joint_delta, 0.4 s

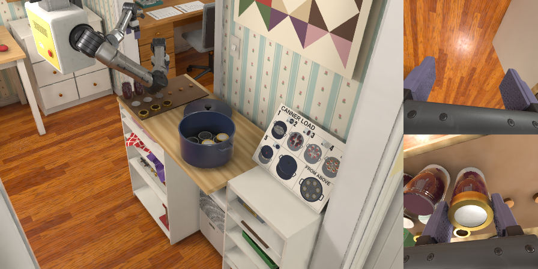R joints 42 20 -54 95 -134 105 153, 501 -92 958, 0 0 -100, 99 -15 0, 57. L joints 46 -10 33 79 -33 -114 -33, 594 339 1023, 0 0 -100, 0 -100 0, 94. Torso joints 549. Base. Camera -654 -1792 2083, 52 60 -62, 76 -66 0

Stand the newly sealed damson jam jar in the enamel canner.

R518658511609607493355491 L500500500498501503501500 T502 B500500500
